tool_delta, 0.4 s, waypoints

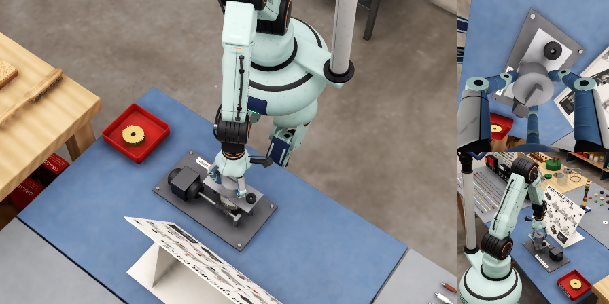R 9 1586 936, 0 100 -1, -61 -1 -80, 57, tips 0 -36 145, 31 18 145, -32 19 145. Base. Camera 1711, 0 84 55, 100 0 0

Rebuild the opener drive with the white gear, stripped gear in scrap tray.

R500500508500500500485t500533485i458477475m542476474 B500500500
